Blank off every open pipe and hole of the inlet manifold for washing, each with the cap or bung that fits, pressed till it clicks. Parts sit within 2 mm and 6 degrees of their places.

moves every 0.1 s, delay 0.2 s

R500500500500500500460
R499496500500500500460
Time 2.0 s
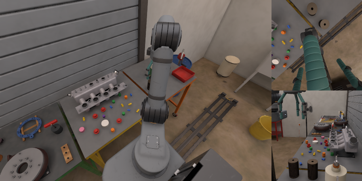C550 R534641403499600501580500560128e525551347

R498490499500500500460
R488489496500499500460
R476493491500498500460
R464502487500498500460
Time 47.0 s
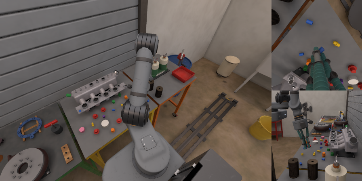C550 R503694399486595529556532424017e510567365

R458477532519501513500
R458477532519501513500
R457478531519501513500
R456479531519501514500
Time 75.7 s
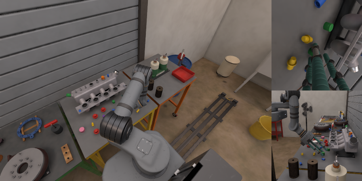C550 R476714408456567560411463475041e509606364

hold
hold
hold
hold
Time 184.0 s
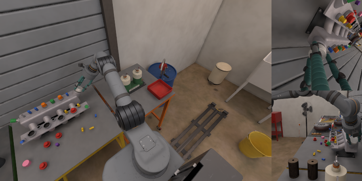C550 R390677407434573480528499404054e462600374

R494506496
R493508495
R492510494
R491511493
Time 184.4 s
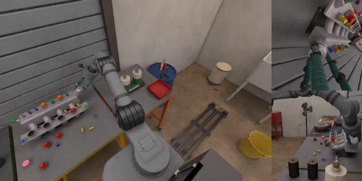C550 R389678407434572480528500404054e461600374

R490513492
R489514491
R487516490
R486517490500499499500
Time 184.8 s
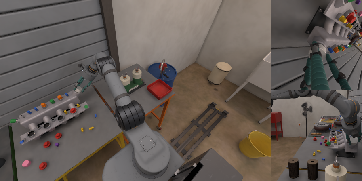C550 R388678407433572480528500404054e461601374

R497502500500500499500
hold
hold
hold
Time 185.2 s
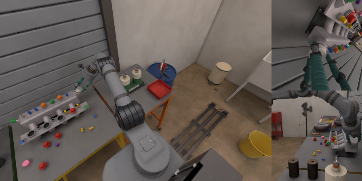C550 R389678407433572480528500404054e462600374

hold
hold
R499501500500500500500
hold
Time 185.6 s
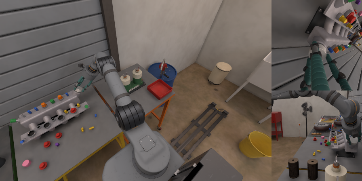C550 R389678407434572480528500404054e462600374

hold
hold
R500500500
hold
hold
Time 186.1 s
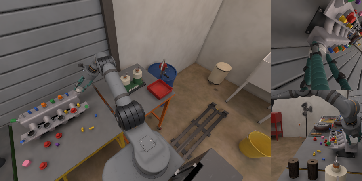C550 R389678407433572480528500404054e462600374

hold
R500500500500500500510
hold
hold
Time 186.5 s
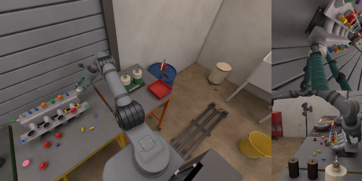C550 R390678407433572480528500404056e463600374

hold
hold
R503497502
R507492504500499499500
R514486503501498498500
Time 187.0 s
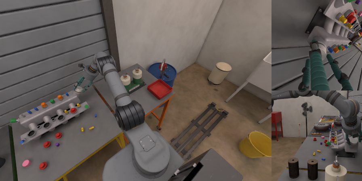C550 R390678407433572480528499404064e463599374

R520481500503497498500
R526482488506494496500
R530486471510490493500
R529492457511488491500
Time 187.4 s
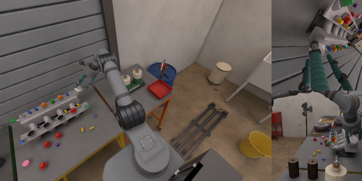C550 R397671408436575481531502405064e467589372

R527497452511487491500
R525502452510487490500
R524506452509486490500
R521510451509486490500
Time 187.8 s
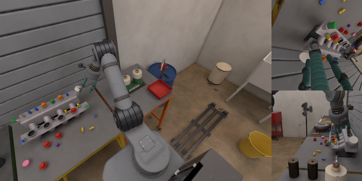C550 R409668390449584485547513413064e467568358

R519513450508486490500
R517517451508485489500
R515522454508485489500
R512528457507485489500
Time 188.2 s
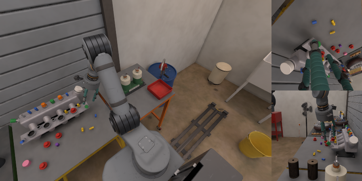C550 R418673369464592489565517426064e464559343

R510534460506485489500
R506541467506485488500
R502546475505485488500
R500544484504487491500
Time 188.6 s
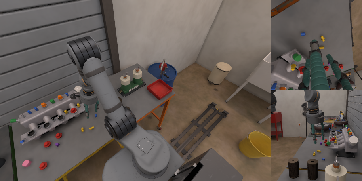C550 R423686351481598493582512444064e451562337

R499537492503491494500
R499527497502495496500
R500518499
R499509500
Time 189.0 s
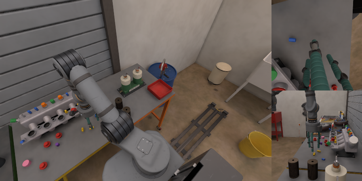C550 R423704345495600496591503459064e438574338

hold
R500500500
hold
hold
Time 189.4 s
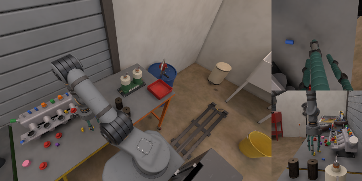C550 R423707345496600497592503460064e436576338

R498505500500500500465
R498511500500500501500
R497513500
R498512499
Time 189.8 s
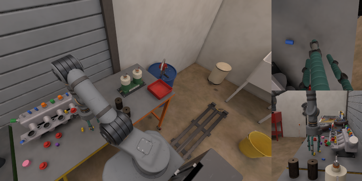C550 R422709345496600497592503460061e435578338

R499511500
R499511500
R499509499
R500505499
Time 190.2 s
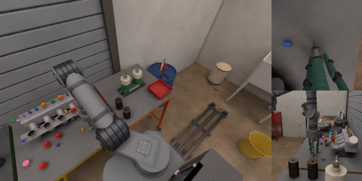C550 R422714345495600496592503460029e434584338

R500502500
hold
hold
R500500501500500500471
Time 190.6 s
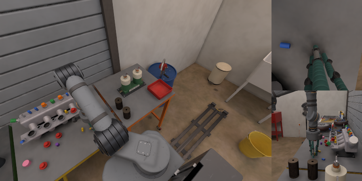C550 R422716344495600497592503460029e434585338

hold
hold
hold
hold
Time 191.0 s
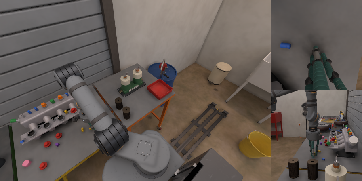C550 R422716345495600497592503460018e434585338

hold
hold
hold
R500496500
